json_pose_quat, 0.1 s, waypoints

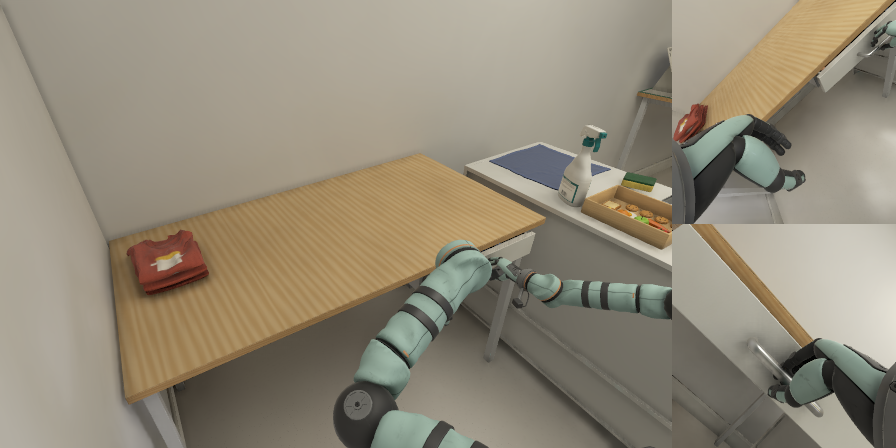R 751 -331 697, 67 0 -75, 75 0 67, 9, tips 13 29 105, 18 50 105, 3 51 106. L 557 76 903, -17 -9 -98, -98 -1 17, 33, tips 13 -17 104, 18 -62 106, 4 -62 105. Base. Camera 137 527 1523, 74 -39 -55, -48 -87 -4
{"right": {"position": [0.751, -0.331, 0.697], "rotation": [0.252, 0.660, 0.661, 0.252], "gripper": 0.009, "thumb": [0.013, 0.029, 0.105], "index": [0.018, 0.050, 0.105], "middle": [0.003, 0.051, 0.106]}, "left": {"position": [0.557, 0.076, 0.903], "rotation": [0.093, 0.708, -0.699, -0.031], "gripper": 0.033, "thumb": [0.013, -0.017, 0.104], "index": [0.018, -0.062, 0.106], "middle": [0.004, -0.062, 0.105]}, "base": [0.000, 0.000, 0.000]}

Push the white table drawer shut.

{"right": {"position": [0.765, -0.331, 0.699], "rotation": [0.249, 0.660, 0.663, 0.251], "gripper": 0.017, "thumb": [0.013, 0.028, 0.105], "middle": [0.002, 0.064, 0.109]}, "left": {"position": [0.558, 0.076, 0.902], "rotation": [0.090, 0.708, -0.699, -0.030], "gripper": 0.032, "thumb": [0.013, -0.017, 0.105], "index": [0.018, -0.062, 0.105]}}
